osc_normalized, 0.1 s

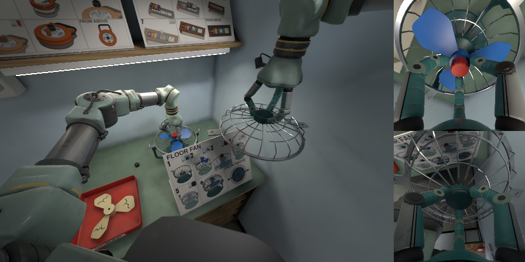R 466 -101 1330, 0 -1 -100, -6 -100 1, 41, tips 0 -28 146, 24 14 145, -25 14 145. L 619 259 1038, 0 0 -100, -27 96 0, 43, tips 0 30 146, 26 -15 146, -25 -15 146. Base. Head 13 41. Camera 110 20 1542, 74 17 -66, 22 -98 0

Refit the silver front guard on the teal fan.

[0.000, 0.000, 0.000, 0.000, 0.000, 0.000, 0.64, 0.000, 0.000, 0.000, 0.000, 0.000, 0.000, 0.006, 0.000, -0.006, -0.003, -0.001, 0.002, -0.002, 0.003, 0.328, 0.38, 0.000, 0.000, 0.000, 0.000, 0.000, 0.000, 0.000, 0.000, 0.000, 0.000, 0.000, 0.000, 0.000, 0.000]
